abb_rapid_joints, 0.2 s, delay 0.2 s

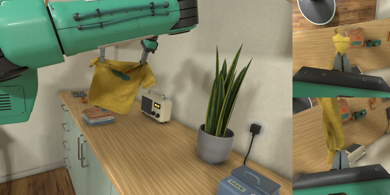R joints 107 8 -92 73 -64 73 -100, 627 130 392, 0 40 -91, 27 88 39, 2. L joints 129 45 -106 123 117 -93 55, 434 198 387, 0 13 -99, 31 94 12, 4. Torso joints 729. Camera 135 -647 436, 55 80 -25, 83 -55 8
T_ROB_R: MoveAbsJ [107.0,7.6,-91.8,72.9,-64.3,73.4,-99.6], vmax, fine, tool0;
T_ROB_R: g_MoveTo 2.4;
T_ROB_L: MoveAbsJ [128.6,45.0,-105.9,123.2,116.6,-93.4,55.2], vmax, fine, tool0;
T_ROB_L: g_MoveTo 4.5;
Set_torso [729.0];

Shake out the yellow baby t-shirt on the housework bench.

T_ROB_R: MoveAbsJ [104.1,2.6,-89.0,66.1,-65.4,71.5,-111.6], vmax, fine, tool0;
T_ROB_R: g_MoveTo 0.0;
T_ROB_L: MoveAbsJ [130.4,44.2,-108.4,122.8,116.7,-93.1,66.5], vmax, fine, tool0;
T_ROB_L: g_MoveTo 1.6;
